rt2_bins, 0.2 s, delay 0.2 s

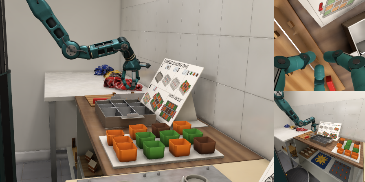R 571 129 107, 0 -1 -100, -73 -68 0, 17, tips 0 -17 153, 15 9 152, -15 9 152. Base. Camera 498 -1560 424, 6 98 -20, 100 -6 2

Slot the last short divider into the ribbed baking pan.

0 129 134 128 128 128 128 224 128 128 128 128 128 128 128 128 128 128 128 128
